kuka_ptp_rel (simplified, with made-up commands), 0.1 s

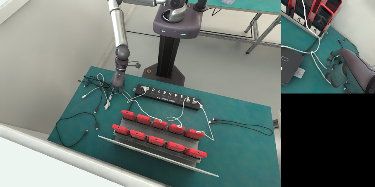R joints 84 91 68 107 -131 35 52, 527 -203 29, 9 2 -100, 99 -8 9, 0, tips 15 42 106, 22 53 107, 6 43 74, -10 40 65, -21 39 59. Torso joints 743. Base. Camera 862 63 754, -42 -18 -89, -29 96 -6

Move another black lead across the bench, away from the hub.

PTP_REL {A1 0.02, A2 -2.33, A3 1.11, A4 0.84, A5 2.73, A6 0.29, A7 -0.38}
GRIP(3.3)
SET_thumb({thumb_x 0.3, thumb_y -8.0, thumb_z 1.3})
SET_index({index_x -0.9, index_y 9.2, index_z 0.6})
SET_middle({middle_x -1.0, middle_y -0.1, middle_z 0.0})
SET_ring({ring_x 0.0, ring_y 1.0, ring_z 1.1})
